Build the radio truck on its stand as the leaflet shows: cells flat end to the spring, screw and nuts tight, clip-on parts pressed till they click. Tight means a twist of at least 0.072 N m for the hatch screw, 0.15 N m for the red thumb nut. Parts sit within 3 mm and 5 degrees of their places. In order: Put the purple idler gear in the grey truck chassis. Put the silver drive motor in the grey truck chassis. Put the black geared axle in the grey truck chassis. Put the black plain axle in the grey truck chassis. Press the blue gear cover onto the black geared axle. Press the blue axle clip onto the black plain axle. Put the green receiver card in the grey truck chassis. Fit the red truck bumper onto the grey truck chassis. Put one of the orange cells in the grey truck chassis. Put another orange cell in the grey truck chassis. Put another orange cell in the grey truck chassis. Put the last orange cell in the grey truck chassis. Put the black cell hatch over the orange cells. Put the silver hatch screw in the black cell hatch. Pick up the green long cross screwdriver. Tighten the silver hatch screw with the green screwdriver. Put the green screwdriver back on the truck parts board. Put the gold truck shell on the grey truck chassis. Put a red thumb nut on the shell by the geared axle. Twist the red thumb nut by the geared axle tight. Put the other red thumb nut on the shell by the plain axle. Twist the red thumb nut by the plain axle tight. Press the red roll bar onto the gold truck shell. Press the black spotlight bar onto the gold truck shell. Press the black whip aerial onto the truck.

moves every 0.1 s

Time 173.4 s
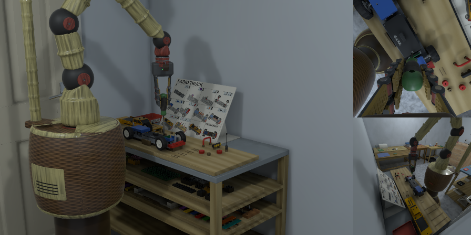C514 R484617786500600500594500535031e418479741

R499498499500438500500
R499498499500439500500
R500499499500439500500
R500499499500438501500
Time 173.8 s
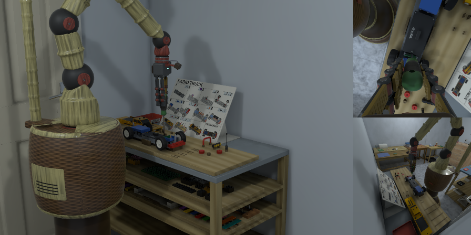C514 R484617785500600500533500595031e418479741

R499499499500442501500
R499501499500463500500
R499503499500485500500
R499503499
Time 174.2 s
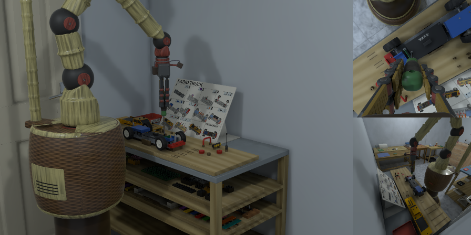C514 R484618786500600500478500598031e419479742

R499501499500500500500
hold
hold
R499501499500525500500
R499501499500550500500
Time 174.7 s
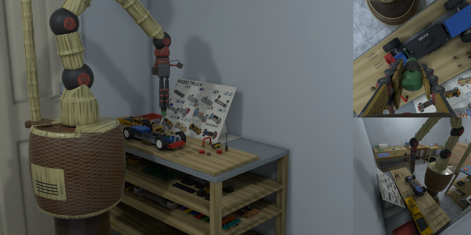C514 R484618786500600500489500599031e419479742

R499501499500562500500
R499501499500563500500
R499501499500564500500
R499501499500564500500
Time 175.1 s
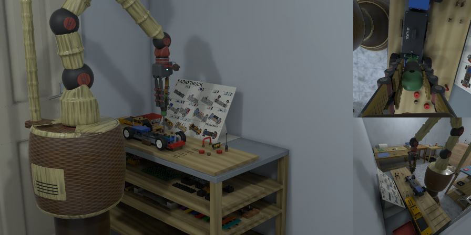C514 R484618786500600500561500579031e419479742

R499501499500564500500
R499501499500563500500
R499501499501563500500
R499501499501564500500
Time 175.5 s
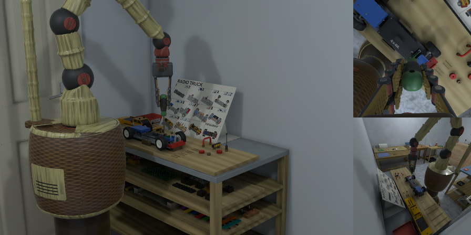C514 R484618786501600500600499502031e419479742

R499501499501564500500
R499501499501563500500
R499501499501563500500
R499501499501564500500
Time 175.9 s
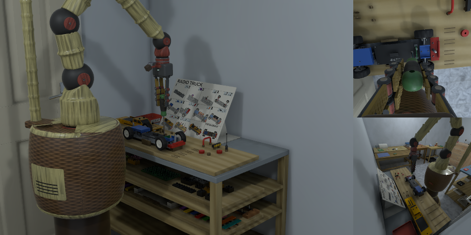C514 R484618786501600499556499417031e419479742

R499501499501564500500e502503500
R499501499501564500500
R499501499501563500500
R499501499501563500500
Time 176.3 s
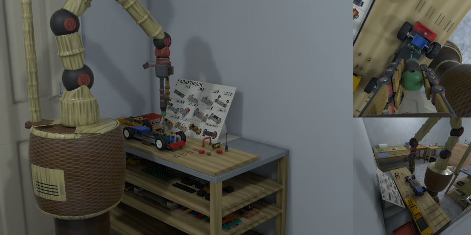C514 R485618785500600499470499405031e419480742

R499501499501564499500
R498501499501564499500
R498501499501563499500
R499500499501559499500
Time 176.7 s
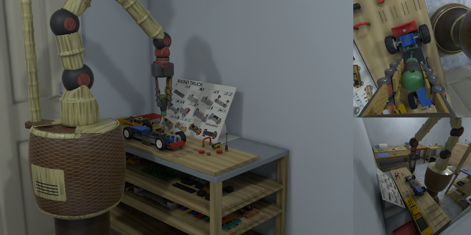C514 R484618785500600499411500454031e419480742

R499498499501536500500
R499495499501506500500
R499495499500474500500
R499496500500452500500
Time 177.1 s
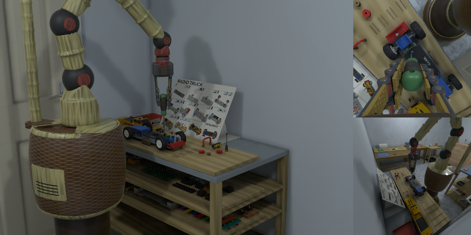C514 R484617785500600500402500478031e418479741

R499498499500441500500
R500498499500439500500
R500498499500438501500
R500498500500438501500
